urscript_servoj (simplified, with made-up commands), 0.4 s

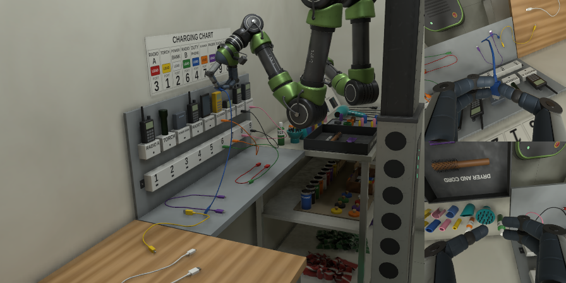R joints 44 -12 126 -20 -77 -131, 337 -489 218, 23 1 -97, 0 100 1, 21, tips 0 -19 129, 12 19 131, -12 19 131. L joints -15 4 143 -59 -110 -137, 431 253 408, 22 20 -95, 38 88 28, 7, tips 0 13 128, 12 -10 129, -12 -13 132. Torso joints 816. Base. Camera -281 1555 646, 48 -83 -27, -87 -49 -6
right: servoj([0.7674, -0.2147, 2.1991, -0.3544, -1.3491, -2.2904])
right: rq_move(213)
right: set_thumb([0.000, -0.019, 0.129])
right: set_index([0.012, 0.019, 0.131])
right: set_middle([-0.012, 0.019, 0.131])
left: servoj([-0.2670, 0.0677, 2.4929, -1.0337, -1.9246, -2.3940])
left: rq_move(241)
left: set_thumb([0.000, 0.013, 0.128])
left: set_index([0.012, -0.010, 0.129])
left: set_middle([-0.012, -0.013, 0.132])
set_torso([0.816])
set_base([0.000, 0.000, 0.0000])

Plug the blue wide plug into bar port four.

right: servoj([0.7674, -0.2134, 2.1972, -0.3541, -1.3486, -2.2905])
right: set_index([0.012, 0.019, 0.130])
left: servoj([-0.2064, -0.1880, 2.4207, -0.5428, -1.7258, -2.0351])
left: rq_move(255)
left: set_thumb([0.000, 0.007, 0.126])
left: set_index([0.012, -0.008, 0.128])
left: set_middle([-0.012, -0.003, 0.126])
